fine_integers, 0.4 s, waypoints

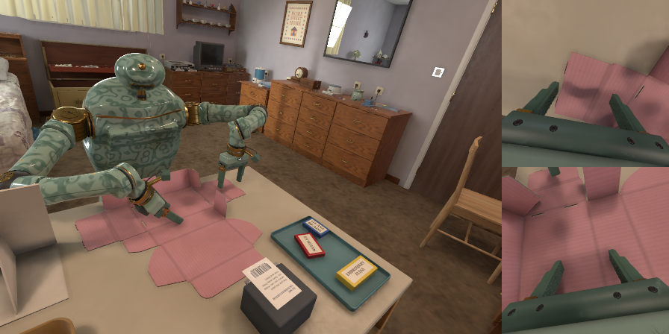R 598 -74 18, 0 66 -75, 100 0 0, 80. L 563 181 42, -2 -6 -100, 12 -99 6, 90. Base. Camera 1230 -381 550, -64 63 -45, 65 75 13
59817,-7410,1824,-17966,-18034,-6808,7971,56323,18056,4190,30746,1852,-415,8958,0,0,0

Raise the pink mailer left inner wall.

59720,-7141,875,-18023,-18048,-6671,8000,56547,18608,904,30925,673,-265,8958,0,-1,0
